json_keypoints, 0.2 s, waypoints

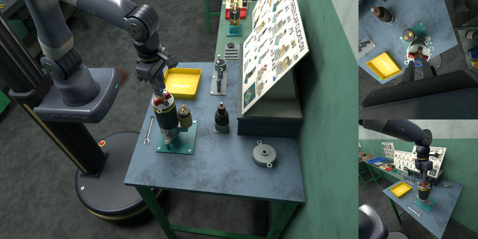R 464 -113 259, -1 0 -100, -25 -97 1, 21. Base. Camera 705 -663 793, -22 61 -76, 97 17 -14
{"arm": {"points": [465.6, -112.7, 379.4, 469.6, -93.4, 259.3, 459.3, -133.1, 259.5]}, "base": [0.0, 0.0, 0.000]}

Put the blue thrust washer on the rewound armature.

{"arm": {"points": [465.6, -113.3, 375.0, 469.0, -96.3, 254.9, 460.0, -131.3, 255.1]}, "base": [-0.1, 0.0, 0.000]}
